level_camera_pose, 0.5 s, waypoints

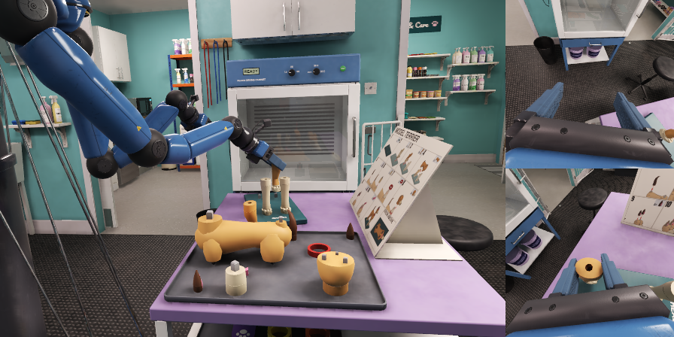R 77 252 1182, 68 64 36, 46 0 -89, 42. L -185 165 1370, 35 65 68, 88 0 -47, 94. Base. Camera 393, -1 22 98, 100 4 0
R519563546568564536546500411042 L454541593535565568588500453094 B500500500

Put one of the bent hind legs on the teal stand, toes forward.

R519567545568564536547500412032 L454541592
